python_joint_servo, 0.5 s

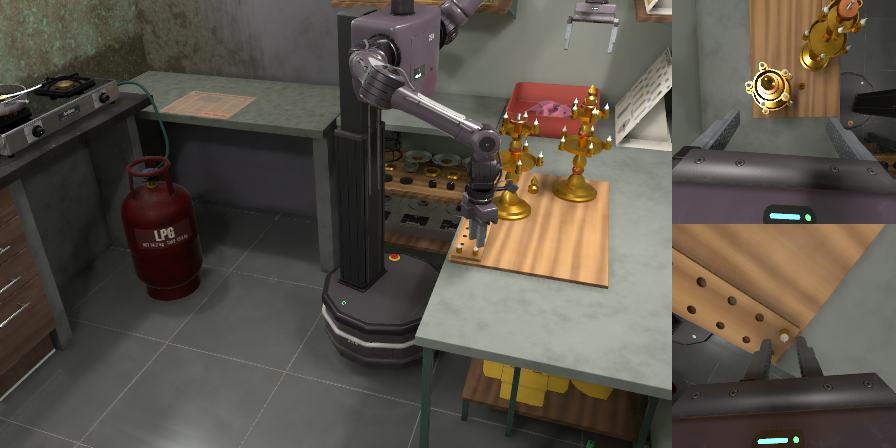R joints 101 52 -126 84 -63 9 -112, 514 -365 853, 0 0 -100, 81 -59 0, 31. L joints 143 29 -135 71 -73 61 -130, 569 205 1236, 6 -35 -93, -99 -17 0, 110. Torso joints 735. Base. Camera 1072 -1711 1763, -52 68 -51, 81 59 -4
right.servo_j([1.757, 0.916, -2.197, 1.463, -1.104, 0.161, -1.961])
right.gripper.move(0.031)
left.servo_j([2.496, 0.501, -2.349, 1.243, -1.279, 1.073, -2.266])
left.gripper.move(0.110)
torso.move(0.735)
base.move(0.000, 0.000, 0.000)

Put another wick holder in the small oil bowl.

right.servo_j([1.681, 0.895, -2.201, 1.426, -1.033, 0.137, -1.962])
right.gripper.move(0.000)
left.servo_j([2.496, 0.501, -2.348, 1.244, -1.279, 1.072, -2.265])
